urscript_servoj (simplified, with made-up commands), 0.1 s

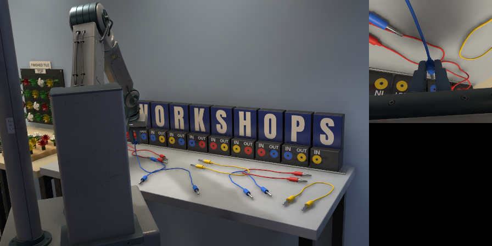R joints 9 29 -14 115 43 11 -40, 582 -196 952, 44 -15 -88, 35 94 2, 12. Torso joints 543. Base. Camera -925 25 1371, 94 -26 -23, -28 -96 -5
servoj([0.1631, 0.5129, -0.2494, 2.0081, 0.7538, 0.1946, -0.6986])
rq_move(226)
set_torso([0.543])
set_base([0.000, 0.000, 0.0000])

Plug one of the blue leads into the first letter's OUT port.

servoj([-0.1364, 0.6725, -0.5474, 1.8374, 0.6803, 0.2892, -0.2537])
rq_move(255)
set_base([0.000, 0.000, -0.0003])
